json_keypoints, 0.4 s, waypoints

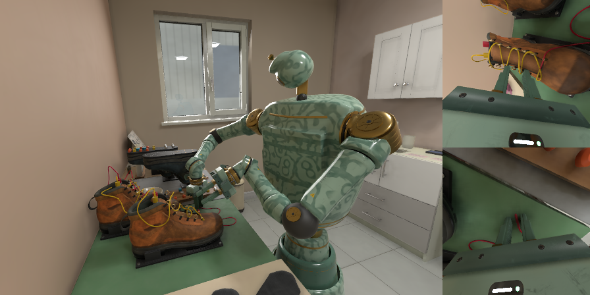R 367 -354 773, -2 2 -100, -89 -46 1, 20. L 443 -128 935, 87 -19 -46, -44 15 -89, 28. Base. Camera 710 511 1280, -47 -85 -22, -87 49 -3
{"right": {"points": [369.8, -355.4, 892.5, 384.6, -344.6, 772.3, 349.3, -362.7, 772.8]}, "left": {"points": [339.0, -105.3, 989.9, 432.7, -123.9, 913.5, 453.6, -131.2, 955.8]}, "base": [0.0, 0.0, 0.000]}

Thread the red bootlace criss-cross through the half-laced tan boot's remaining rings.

{"right": {"points": [368.5, -353.3, 868.3, 384.4, -342.8, 748.1, 348.7, -360.7, 748.5]}, "left": {"points": [338.6, -105.2, 990.0, 432.4, -123.8, 913.6, 453.3, -131.2, 956.0]}}
